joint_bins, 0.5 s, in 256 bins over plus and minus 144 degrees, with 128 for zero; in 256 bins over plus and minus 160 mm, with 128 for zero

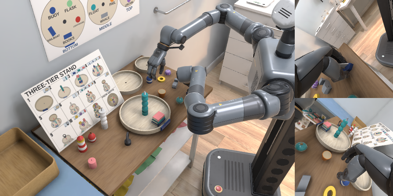R joints 72 70 -69 111 95 -49 -5, 583 -104 93, 0 1 -100, 50 87 1, 43, tips 17 17 124, 26 77 124, 6 77 124, -13 40 67. L joints 77 48 -80 123 99 -46 -44, 388 -79 18, 14 -10 -98, 56 83 0, 19, tips 17 -28 123, 25 -63 125, 6 -63 124, -13 -41 61. Torso joints 541. Base. Camera 393 1018 970, 16 -72 -68, -98 -21 0

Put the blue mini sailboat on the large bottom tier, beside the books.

128 128 128 128 128 128 128 113 128 128 128 128 128 128 128 128 128 128 128 128 129 135 133 132 133 125 127 12 128 128 128 128 128 128 128 128 128 128 127 125 128 128 128 128
